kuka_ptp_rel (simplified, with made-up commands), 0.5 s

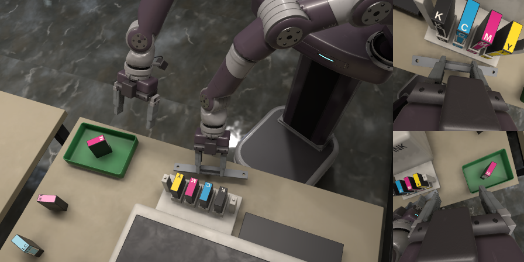R joints 9 19 59 61 42 19 -62, 582 -220 1010, 47 14 -87, 28 -96 -1, 94. L joints -37 60 29 67 111 -33 -45, 515 -9 864, 44 30 -84, 58 -81 1, 59. Torso joints 812. Base. Camera 780 279 1793, -31 -38 -87, -70 72 -7

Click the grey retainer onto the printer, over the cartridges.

R: PTP_REL {A1 -0.03, A2 0.42, A3 -0.22, A4 -0.19, A5 -0.15, A6 0.02, A7 0.18}
L: PTP_REL {A1 6.80, A2 -10.49, A3 -5.91, A4 8.59, A5 6.08, A6 3.27, A7 -21.38}
L: GRIP(48.9)
